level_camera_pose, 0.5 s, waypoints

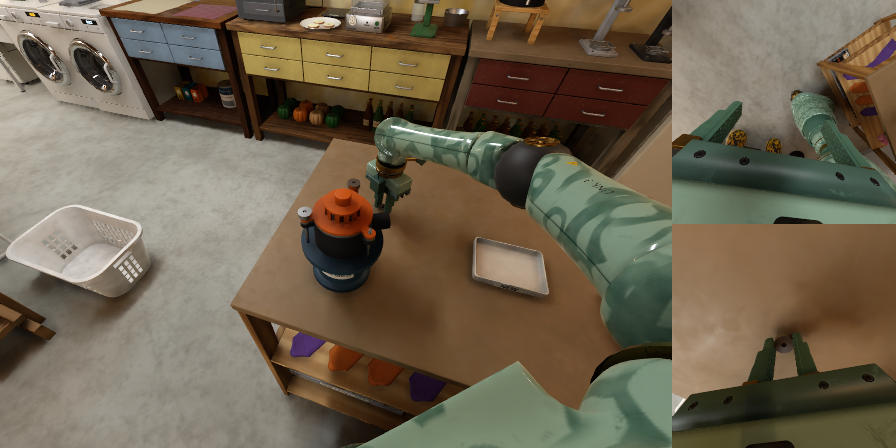R 125 547 552, -1 100 1, 59 1 -80, 25. L -508 216 91, 0 100 0, 92 0 39, 110. Base. Head -23 48. Camera 574, 0 74 67, 100 0 0
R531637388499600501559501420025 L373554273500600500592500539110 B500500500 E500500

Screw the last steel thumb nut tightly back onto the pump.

R530608382499600500591501458000
